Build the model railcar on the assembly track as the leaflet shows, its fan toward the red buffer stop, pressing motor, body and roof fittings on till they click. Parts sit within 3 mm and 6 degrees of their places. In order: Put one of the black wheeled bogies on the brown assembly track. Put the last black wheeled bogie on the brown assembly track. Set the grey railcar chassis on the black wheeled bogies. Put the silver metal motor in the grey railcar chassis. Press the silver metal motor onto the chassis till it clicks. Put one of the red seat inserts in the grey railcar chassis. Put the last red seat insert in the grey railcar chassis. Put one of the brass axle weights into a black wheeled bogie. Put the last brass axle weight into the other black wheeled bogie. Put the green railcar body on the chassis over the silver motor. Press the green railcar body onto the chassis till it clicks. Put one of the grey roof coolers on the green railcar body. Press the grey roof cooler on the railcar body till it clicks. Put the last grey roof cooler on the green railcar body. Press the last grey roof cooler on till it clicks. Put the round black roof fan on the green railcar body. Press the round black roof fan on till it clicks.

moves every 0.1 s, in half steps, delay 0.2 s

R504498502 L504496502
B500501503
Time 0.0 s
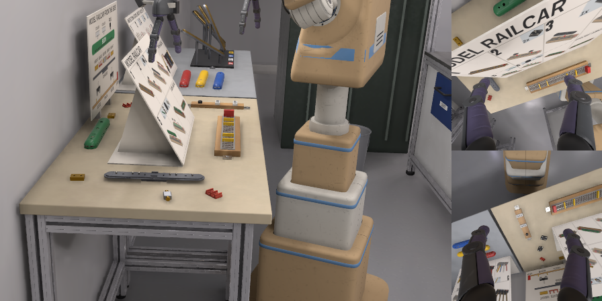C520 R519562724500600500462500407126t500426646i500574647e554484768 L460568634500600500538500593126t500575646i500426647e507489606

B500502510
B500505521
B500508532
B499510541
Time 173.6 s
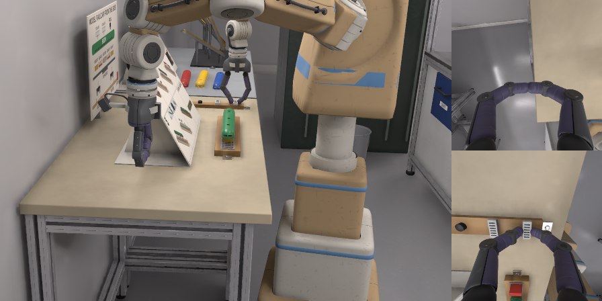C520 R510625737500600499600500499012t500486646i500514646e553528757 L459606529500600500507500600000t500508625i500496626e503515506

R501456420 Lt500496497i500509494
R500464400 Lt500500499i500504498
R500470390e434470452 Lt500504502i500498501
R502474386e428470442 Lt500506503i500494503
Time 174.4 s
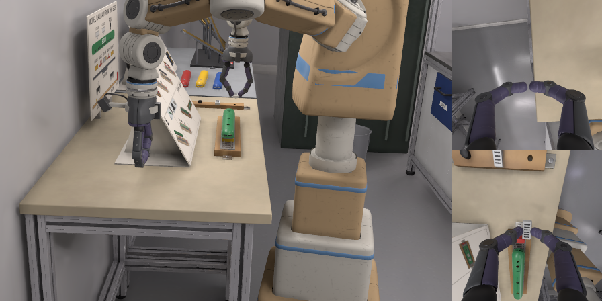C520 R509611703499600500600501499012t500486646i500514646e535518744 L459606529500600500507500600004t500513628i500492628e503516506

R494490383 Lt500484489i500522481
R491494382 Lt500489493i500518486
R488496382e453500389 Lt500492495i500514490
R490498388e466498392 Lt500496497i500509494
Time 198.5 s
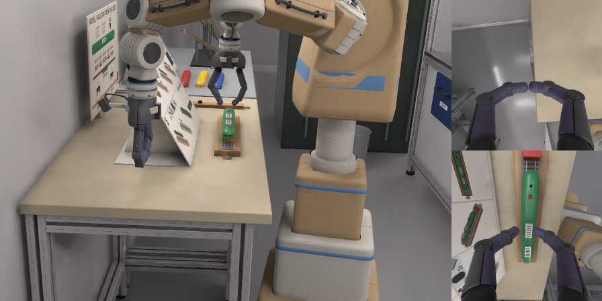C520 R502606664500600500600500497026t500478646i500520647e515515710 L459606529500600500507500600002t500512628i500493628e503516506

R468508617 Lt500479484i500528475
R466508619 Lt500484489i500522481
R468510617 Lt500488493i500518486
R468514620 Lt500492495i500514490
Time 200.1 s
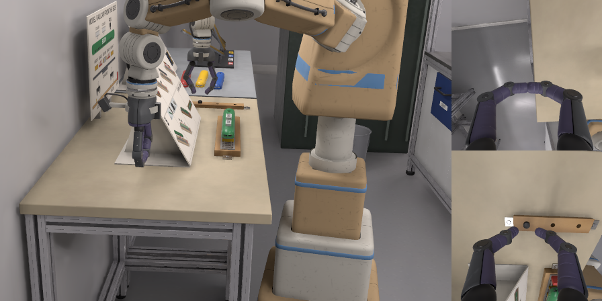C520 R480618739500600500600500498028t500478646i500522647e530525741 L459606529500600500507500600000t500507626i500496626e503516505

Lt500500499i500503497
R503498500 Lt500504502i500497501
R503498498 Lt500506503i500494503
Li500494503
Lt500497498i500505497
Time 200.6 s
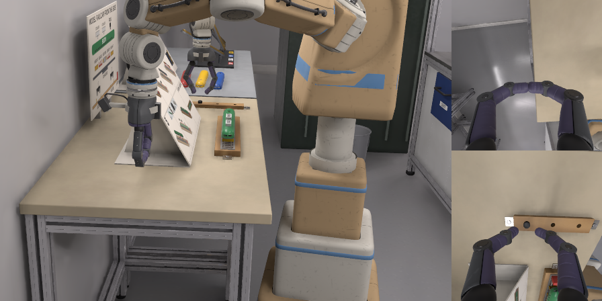C520 R480618738500600500600500498028t500478646i500522647e530525741 L459606529500600500507500600000t500509626i500496626e503516505

Lt500486491i500519486
Lt500479484i500528475
Lt500484488i500522481
R503508500 Lt500489493i500518486
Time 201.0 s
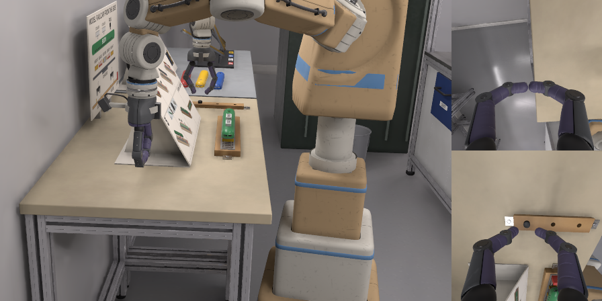C520 R480618738500600500600500498028t500478646i500522647e530525741 L459606529500600500507500600000t500509626i500497626e503516505

R502522499 Lt500493496i500513491
R503528498 Lt500496498i500508495
R503526500 Lt500501500i500503498
R503522500 Lt500504502i500497502
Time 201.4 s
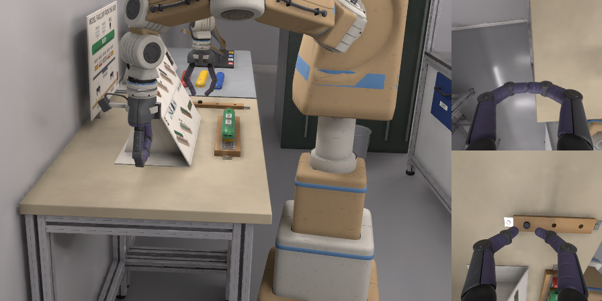C520 R480621738500600500600500498028t500478646i500522647e530527740 L459606529500600500507500600000t500507626i500496626e503516505

R503516500 Lt500506503i500494503
R503508500 Lt500504502
R503502500 Lt500496498i500505497
Lt500486491i500519486
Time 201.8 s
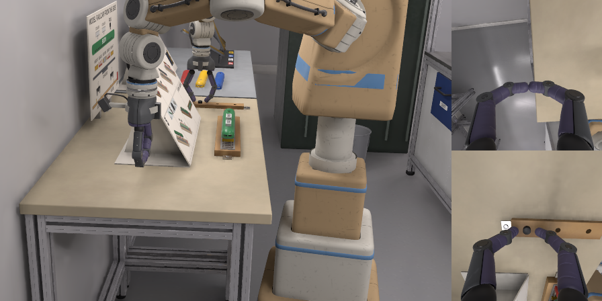C520 R480626738500600500600500498028t500478646i500522647e529530740 L459606529500600500507500600000t500511628i500494628e503516505

R503500500499500498500 Lt500479485i500528475
Lt500484488i500522480
Lt500488492i500518485
Rt500502500i500498500 Lt500492495i500514490
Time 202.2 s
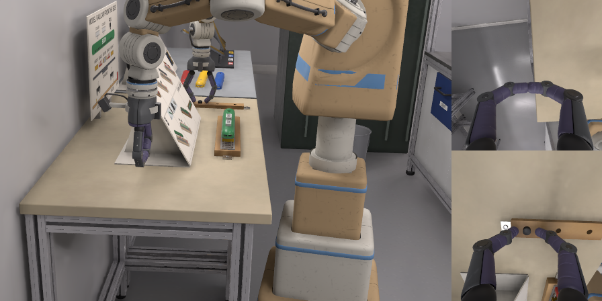C520 R480626738500600500600500498028t500478646i500522646e529530740 L459606529500600500507500600000t500508625i500496626e503516506

Rt500504500i500496500 Lt500496498i500509494
Lt500500499i500504498
Rt500505500i500496500 Lt500504502i500498501
Rt500505500i500496500 Lt500506503i500494503
Ri500496500
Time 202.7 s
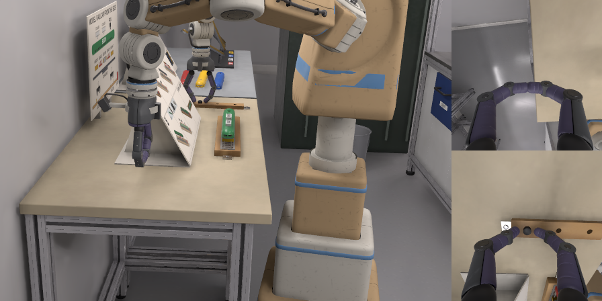C520 R480626738500600500600500498023t500480646i500520646e528530739 L459606529500600500507500600000t500508626i500496626e503516506

R506502501500500500500t500505500i500496500 Lt500497498i500504497
Rt500505500i500496500 Lt500486491i500519486
Ri500496500 Lt500479484i500528475
Rt500505500i500501500 Lt500484489i500522481
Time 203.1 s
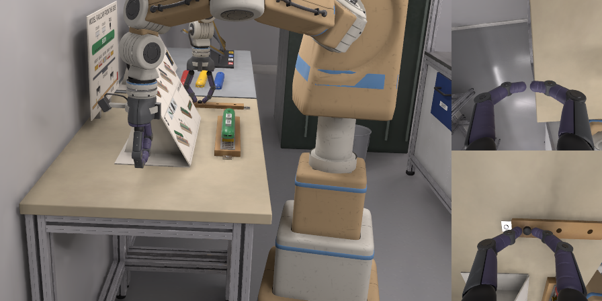C520 R479626738500600500600500498015t500484646i500515646e529530740 L459606529500600500507500600004t500513628i500492628e503516505

R506502501t500503499i500496499 Lt500489493i500518486
Rt500506497i500491496 Lt500492495i500514490
Ri500489496 Lt500496497i500509494
Rt500506497i500489496 Lt500500499i500504498
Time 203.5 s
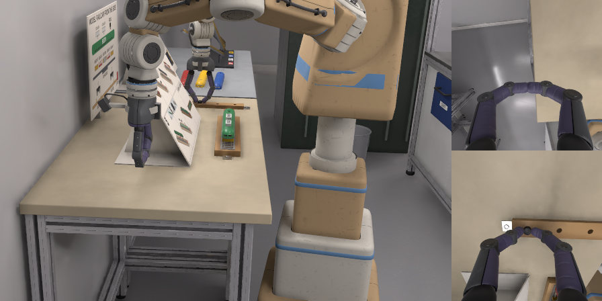C520 R479626738500600500600500498012t500487646i500515647e529530740 L459606529500600500507500600000t500507626i500496626e503516505

Lt500504502i500498501
Ri500491497 Lt500506503i500494503
hold
Lt500497498i500504497
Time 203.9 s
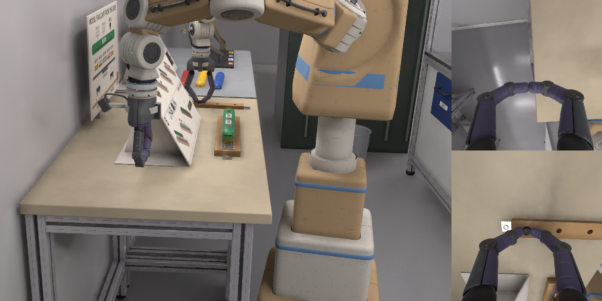C520 R480626738500600500600500498010t500487645i500513646e529530740 L459606529500600500507500600000t500510627i500496627e503516505

R504492499 Lt500486491i500519486
R504480499 Lt500479484i500528475
R508462488t500505499i500493498 Lt500484489i500522481
R516452472t500503500i500496499 Lt500488493i500518486
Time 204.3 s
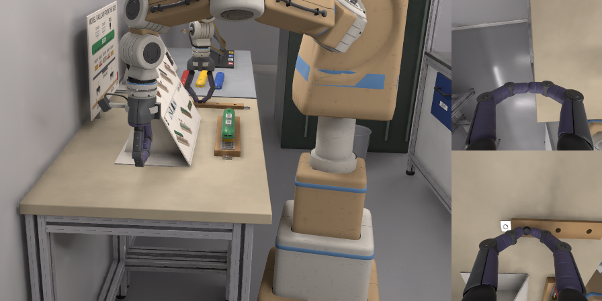C520 R480625738500600500600500498010t500487645i500513646e529530740 L459606529500600500507500600000t500508625i500496626e503516505

R525450445t500503499 Lt500492495i500514490
R535456416t500504498i500494498 Lt500496497i500509494
R545464396t500505498 Lt500500499i500504498
R547470389i500492497e490482485 Lt500504502i500498501
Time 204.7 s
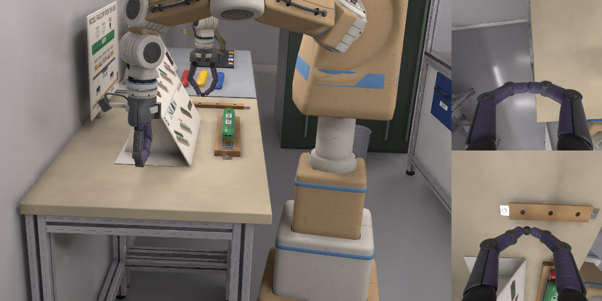C520 R483616729500600500600500498011t500487646i500514647e531525742 L459606529500600500507500600000t500507626i500496626e503516505

R549472382t500506498i500491497e480478472 Lt500506503i500494503
R549476382i500490496e472470458
R549482382e465470446 Lt500497498i500504497
R550488386 Lt500486491i500519486
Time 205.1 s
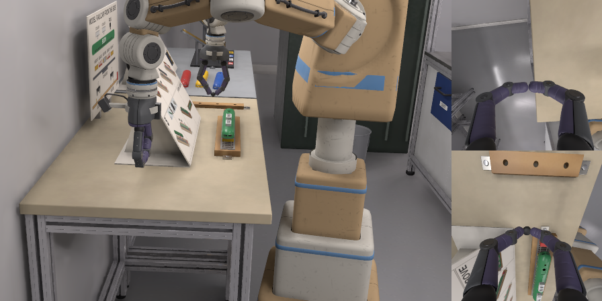C520 R492610706499600501600501498010t500487646i500513646e530520739 L459606529500600500507500600002t500512628i500493628e503516505

R545494398 Lt500479484i500528475
R539498413499502498500 Lt500484489i500522481
R527502438i500492497 Lt500489493i500518486
R517504461t500504498i500495498 Lt500492495i500514490
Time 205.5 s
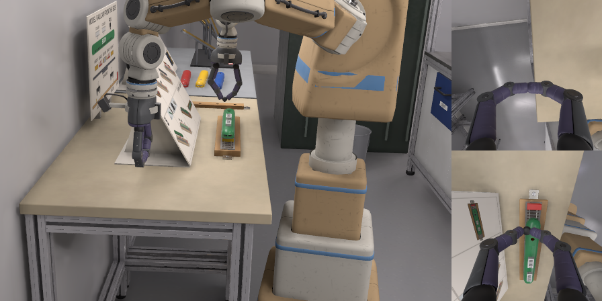C520 R501609683499600501600501498010t500487646i500513646e523516728 L459606529500600500507500600000t500507625i500496626e503516506

R511504481t500503499i500496499 Lt500496497i500509494
Lt500500499i500503498
Lt500504502i500498501
Ri500495498 Lt500506503i500494503
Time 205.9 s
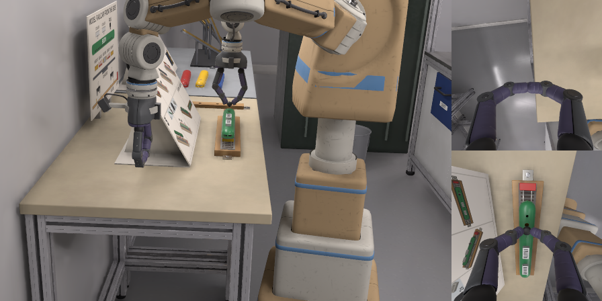C520 R504610675500600501600500497010t500487646i500514646e519517721 L459606529500600500507500600000t500508626i500496626e503516506

hold
Lt500497498i500504497
Lt500486491i500519486
R502498503 Lt500479484i500528475
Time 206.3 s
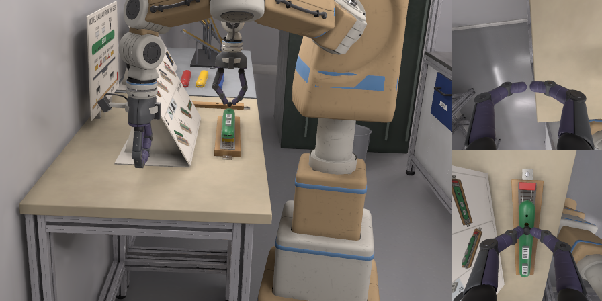C520 R504610675500600500600500497010t500487646i500513646e519517721 L459606529500600500507500600005t500513628i500492629e503516506

Lt500484489i500522481
R502498503 Lt500488493i500518486
Lt500492495i500514490
Lt500496497i500509494
R501500502 Lt500500499i500504498
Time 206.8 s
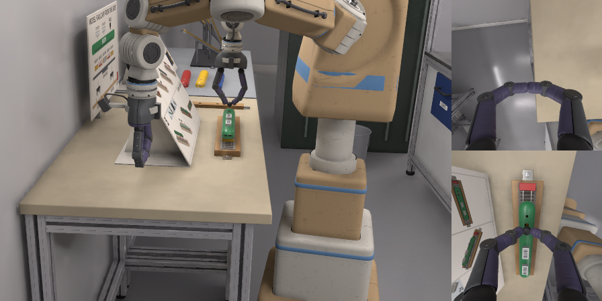C520 R504610676500600500600500497010t500487646i500513646e519517722 L459606529500600500507500600000t500507626i500496626e503516506

R501508502 Lt500504502i500498501
R504516502 Lt500506503i500494503
R504514502
R501510502 Lt500497498i500504497
R503510500 Lt500486491i500519486
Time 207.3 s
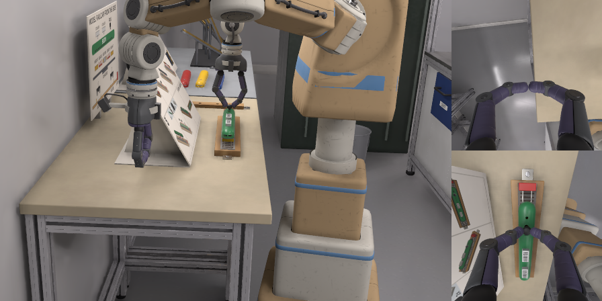C520 R504612676500600500600500497010t500487646i500513646e519518721 L459606529500600500507500600002t500512628i500493628e503516506

R503508500 Lt500479484i500528475
Lt500484489i500522481
Lt500489493i500518486
Lt500492495i500514490
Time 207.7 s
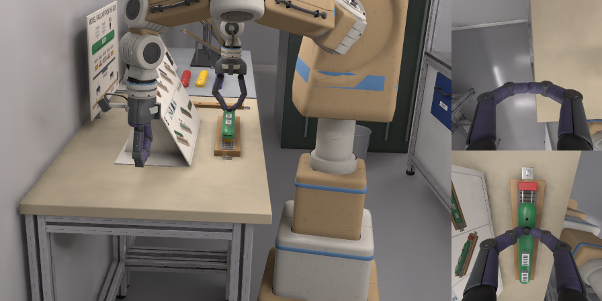C520 R504614676500600500600500497010t500487646i500513646e518520721 L459606529500600500507500600000t500507625i500496626e503516506

Lt500496497i500509494
Rt500502499i500497499 Lt500500499i500504498
Rt500501500i500499500 Lt500504502i500498501
Rt500498500i500502500 Lt500506503i500494503
Rt500496500i500504500
Rt500492500i500507500 Lt500497498i500504497
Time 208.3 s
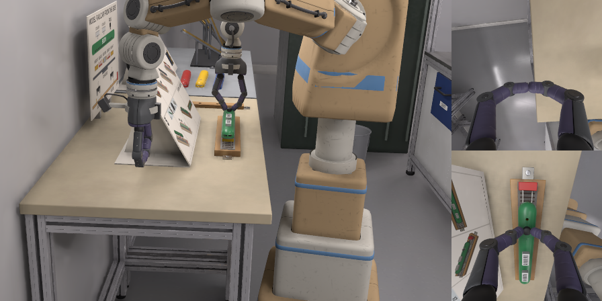C520 R504614676500600500600500497011t500486646i500514647e518520721 L459606529500600500507500600000t500510627i500496627e503516506

Rt500493500 Lt500486491i500519486
Ri500504500 Lt500479484i500528475
Rt500499500 Lt500484489i500522481
Lt500488493i500518486
